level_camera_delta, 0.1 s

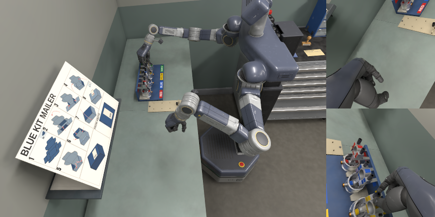R -209 916 1190, -3 100 -2, -72 -3 -69, 2, tips 15 35 125, 16 59 126, 7 44 74, -10 41 66, -22 40 60. L 3 833 557, 24 96 -11, 87 -26 -43, 12, tips 15 -27 124, 15 -65 125, 7 -43 74, -10 -40 66, -22 -39 60. Base. Camera 1074, -7 77 64, 100 9 0

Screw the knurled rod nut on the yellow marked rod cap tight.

R500500499500500500506t501496500i499505500m500500499r500500499l500500500 L500500500500500500499t500500500i499500500m500500500r500500500l500500500 B500500500
